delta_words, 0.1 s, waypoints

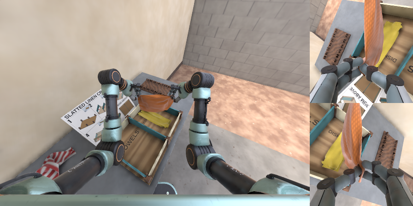R 109 452 466, -39 81 44, 3 -47 88, 0, tips 0 -7 143, 12 8 145, -12 8 145. L -105 451 479, 38 82 43, -3 47 -88, 0, tips 0 5 142, 12 -5 144, -12 -6 145. Base. Head 0 48. Camera 733, 0 74 67, 100 0 0

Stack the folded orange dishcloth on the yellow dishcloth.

R right 3 down 2 away 1 tipnear 3 cw 5 tipleft 2 open 1t500522486i500481490m500481490 L right 15 down 1 away 49 tipnear 2 cw 2 tipleft 3t500479486i500516492m500518491 B501500500 E500498
